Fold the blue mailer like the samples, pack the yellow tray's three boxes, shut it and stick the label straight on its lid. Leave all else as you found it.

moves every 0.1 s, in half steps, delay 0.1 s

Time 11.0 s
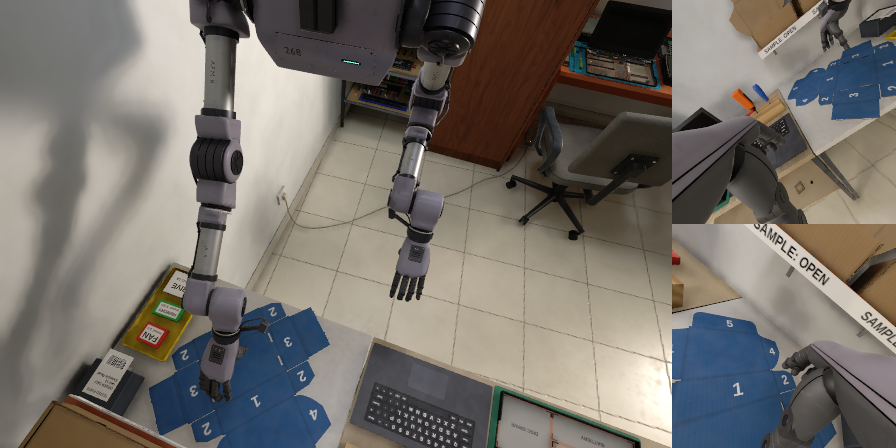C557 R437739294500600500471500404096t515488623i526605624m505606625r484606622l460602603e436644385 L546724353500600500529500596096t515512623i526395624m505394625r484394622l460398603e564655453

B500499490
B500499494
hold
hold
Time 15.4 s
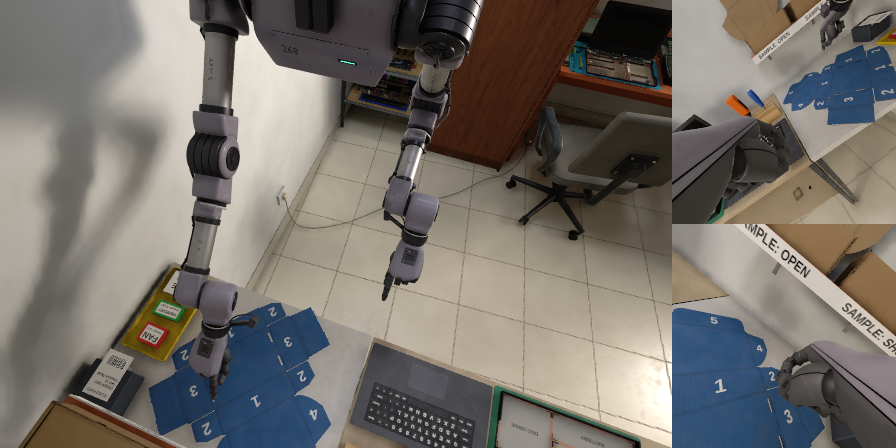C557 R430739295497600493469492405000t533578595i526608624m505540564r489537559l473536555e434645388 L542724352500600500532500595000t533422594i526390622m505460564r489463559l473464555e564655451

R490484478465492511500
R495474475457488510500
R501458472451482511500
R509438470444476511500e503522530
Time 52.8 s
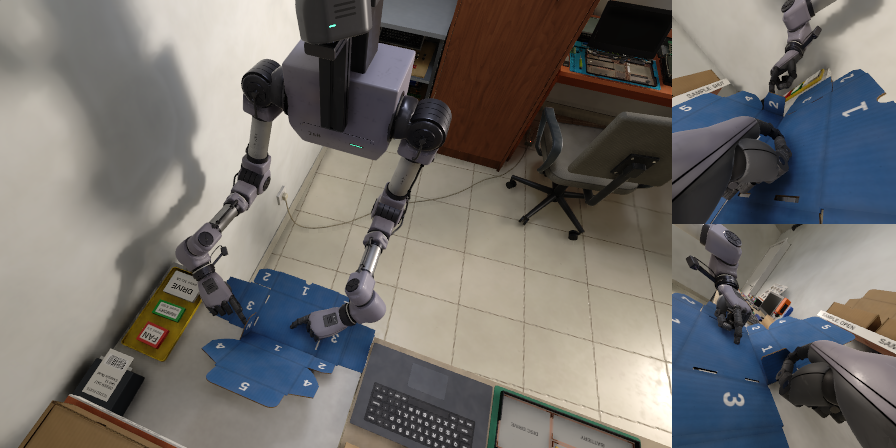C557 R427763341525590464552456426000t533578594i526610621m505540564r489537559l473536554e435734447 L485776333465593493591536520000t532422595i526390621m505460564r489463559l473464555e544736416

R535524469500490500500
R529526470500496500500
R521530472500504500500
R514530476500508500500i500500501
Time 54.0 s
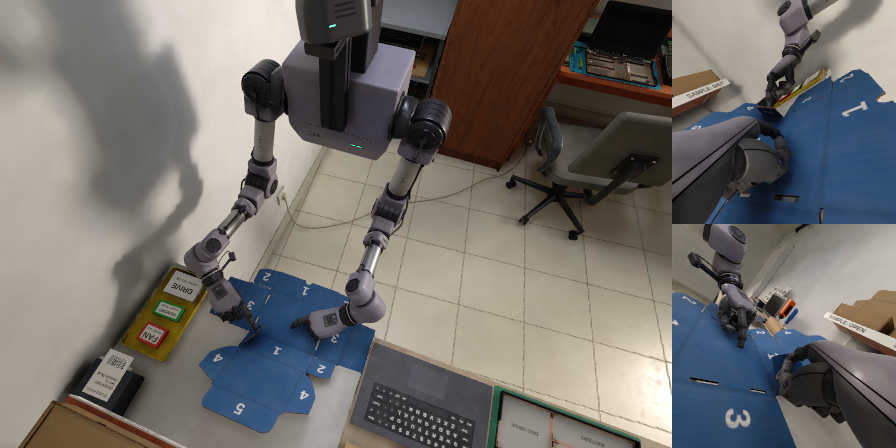C557 R432765339526590464553456427000t533578594i526609622m505540564r489537559l473536554e439734445 L485776333465593493591536519000t532422595i526390621m505460564r489463559l473464555e544736416

R445488549500502500500 L498512480501538490500
R473490584499512498500 L499514482500540491500i499515504
R507496606499518498500 L500514484500540491500
R524500601496518497500 L497514483500538488500
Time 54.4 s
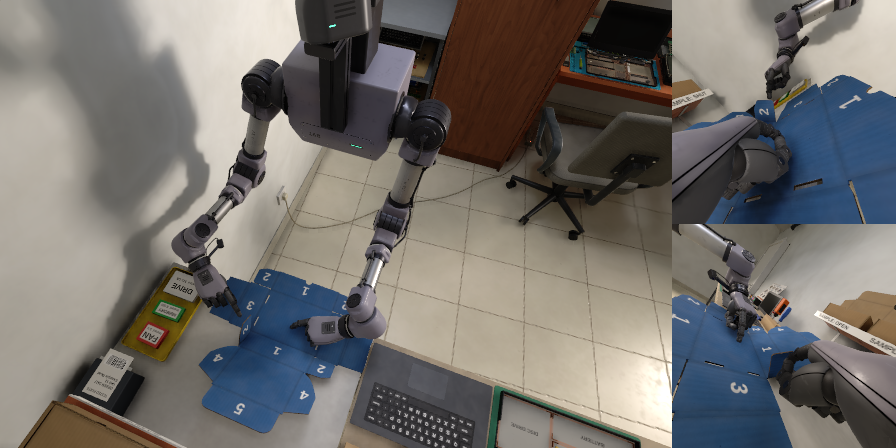C557 R421762350524590463550456425000t533578594i526611621m505540564r489537559l473536554e428733458 L484776329465594500594535497000t532422595i526390622m505460564r489463559l473464555e545734403

R543510590494514497500 L495514482500538488500
R561522585492510493500 L496514484499536489500
R573526581489508492500 L500514491499526489500
R575528577489506492500 L501514497
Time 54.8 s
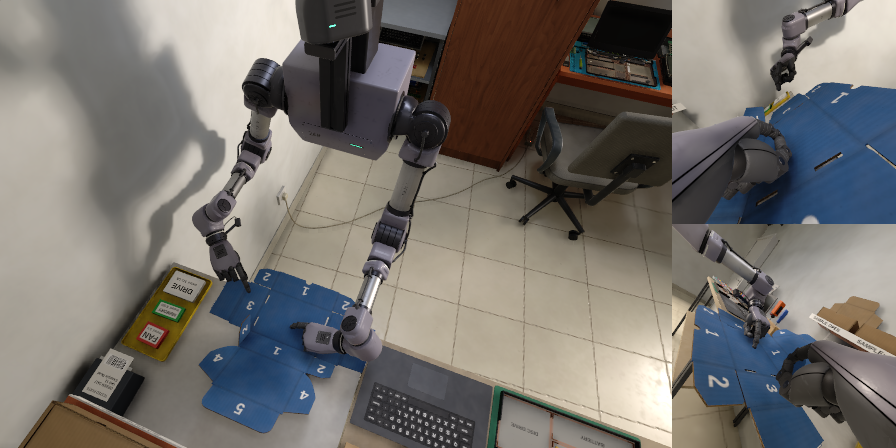C557 R429763368522588457541452422000t533578594i526610622m505540564r489537559l473536554e433731483 L483776325468594509590533473000t532422595i526390621m505460564r489463559l473464555e542728388

R576532574487506493500 L502514503498502492500
R577536565487506493500 L505514504
R582546553482508492500
R584556540479506491500
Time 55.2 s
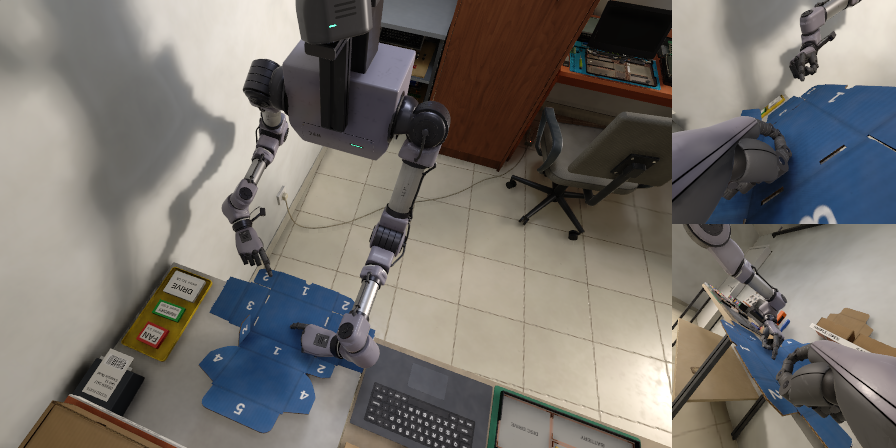C557 R444769383524582448535443425000t533578594i526610622m505540564r489537559l473536554e448727500 L483776325470595511589532468000t532422595i526390621m505460564r489463559l473464555e540727385

R583562529478506489500
R573560516479504491500
R556562494484502493500
R533560468488500495500
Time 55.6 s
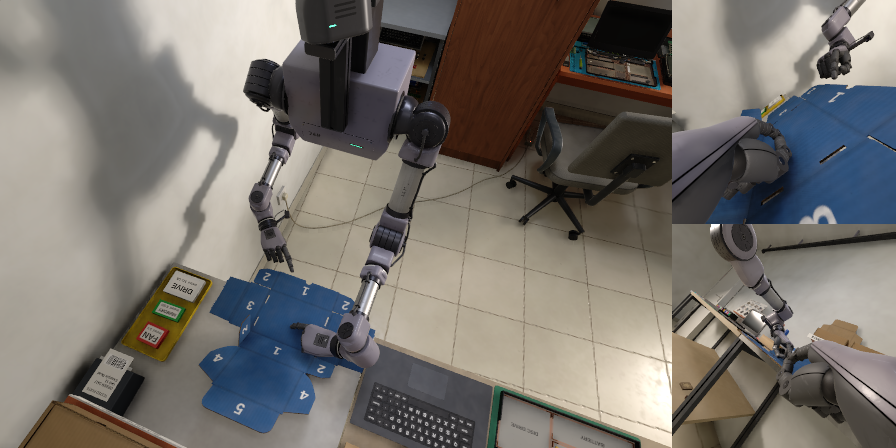C557 R461781389525572436527431433000t533578594i526610622m505540564r489537559l473536554e461725504 L483776325470595511589532468000t532422595i526390621m505460564r489463559l473464555e540727385

R514550451494500497500
R506536453
R503500473
R501462490505498502500
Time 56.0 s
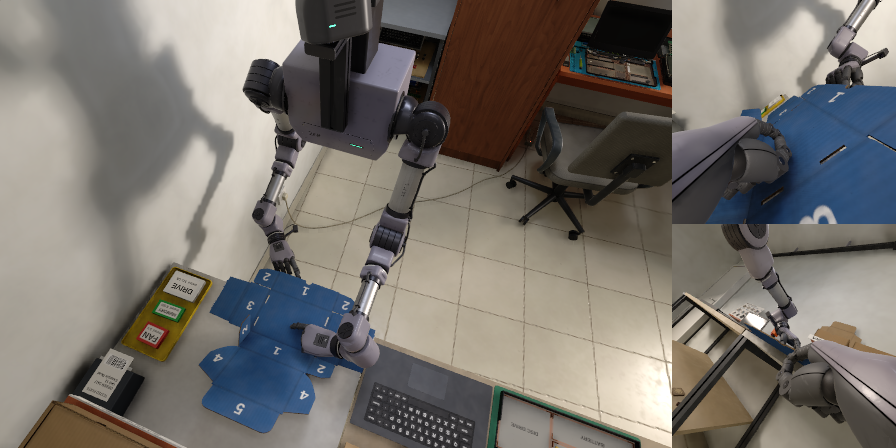C557 R466791381527568431525426437000t533578594i526610622m505540564r489537559l473536554e462730492 L483776325470595511589532468000t532422595i526390621m505460564r489463559l473464555e540727385

R498438501512498505500
R496432497517500506500i500501499
R490430487520500507500i500502499
R487432477523498508500i500502499
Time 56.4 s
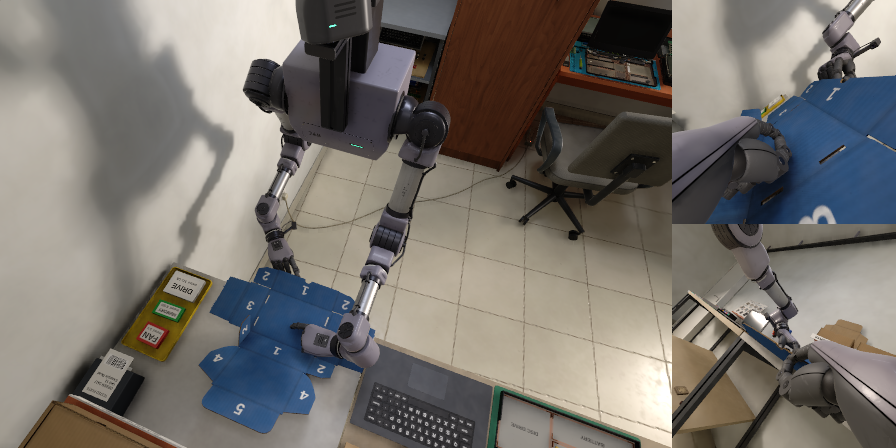C557 R466781380525573437527432432000t533578594i526606623m505540564r489537559l473536554e470728494 L483776325470595511589532468000t532422595i526390621m505460564r489463559l473464555e540727385

R481442467519496505500i500504498
R478454457515492503500
R474466450510492501500i501506498
R476478445504496500500i501507497
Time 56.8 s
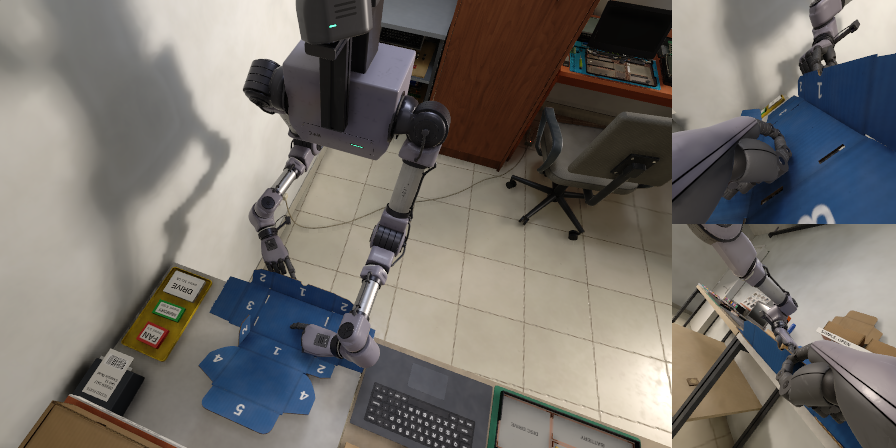C557 R462770374524582448533443425000t533578594i526604623m505540564r489537559l473536554e477730486 L483776325470595511589532469000t532422595i526390621m505460564r489463559l473464555e540727385

R480496443499502498500i501510497
R484510447493508499500
R488510463i501511496
R498504488i501508497
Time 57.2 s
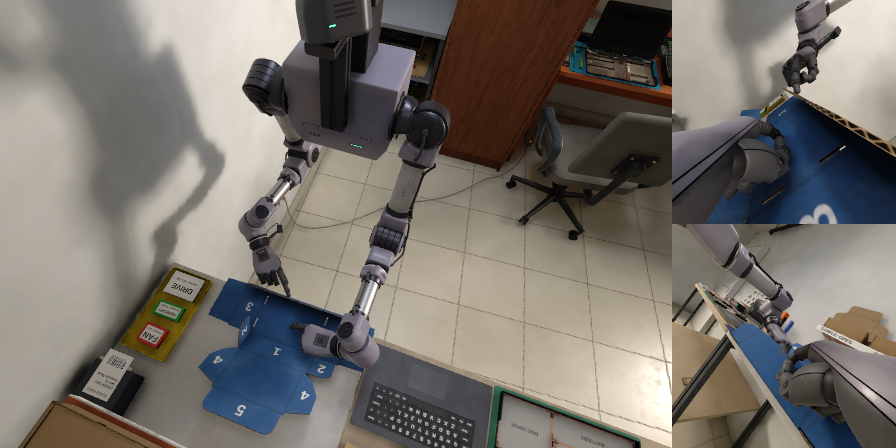C557 R458769363524582448533443425000t533578594i526609622m505540564r489537559l473536554e473733476 L483776324470595510589532469000t532422595i526390621m505460564r489463559l473464555e540727385

R504494516504498500500
R509488541509494500500i500502499
R492494559513496507500i500502499
R466504567516500512500
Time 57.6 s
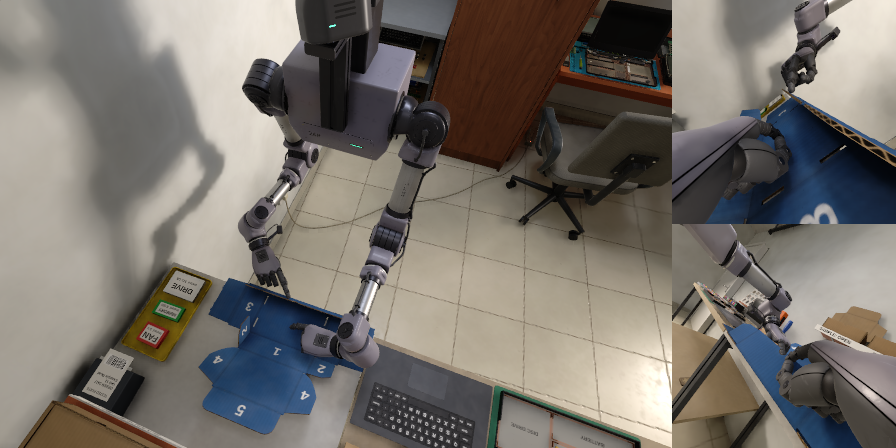C557 R458768365525583450534444424000t533578594i527617619m505540564r489537559l473536554e473733478 L483776324470595510589532469000t532422595i526390621m505460564r489463559l473464555e540727385

R442514569515496510500i500499500
R432520563510492506500
R428522552506498503500i500497501
R428522540505508502500i499495502
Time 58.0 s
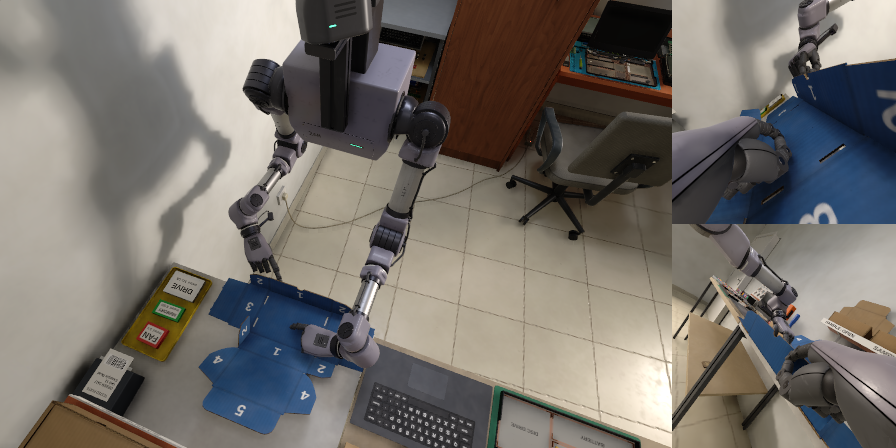C557 R448770378520588458540453421000t533578594i527616619m505540564r489537559l473536554e459732490 L483776324470595510589532469000t532422595i526390621m505460564r489463559l473464555e540727385

R433516524503512501500 Li499515504
R439510509503510501500i500496502
R455496484501498502500
R472484458500486500500
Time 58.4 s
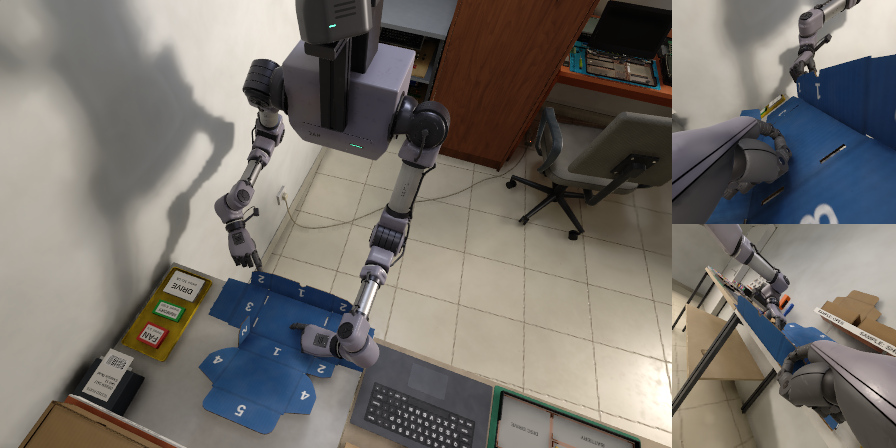C557 R433773383517590459535456417000t533578594i527611621m505540564r489537559l473536554e441727498 L482776324470595510589532469000t532422595i526390621m505460564r489463559l473464555e540727385

R487476441500480500500
R500478438500478500500
R518482442500476500500i500502499
R528486448500474500500 Li499514504
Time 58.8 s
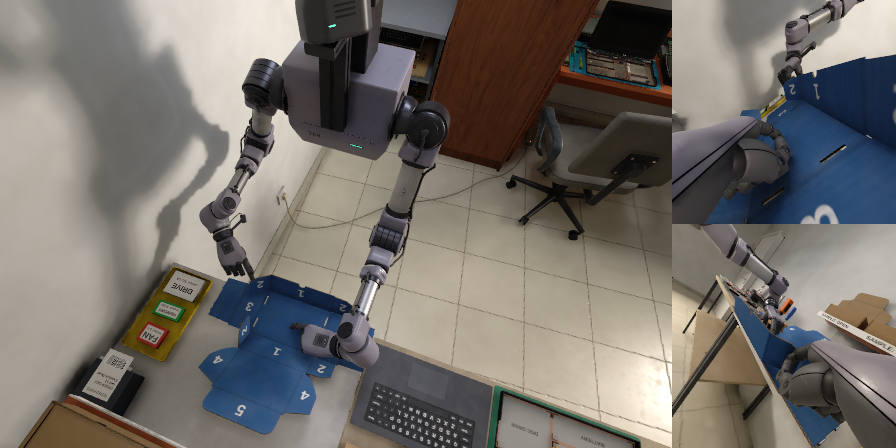C557 R430769373522590462545456422000t533578594i526608622m505540564r489537559l473536554e433731485 L482776324470595510589532469000t532422595i526390621m505460564r489463559l473464555e540727385

R536490457500472500500i500503499
R538496465502472499500i500504499
R528498480502480499500
Ri500502499
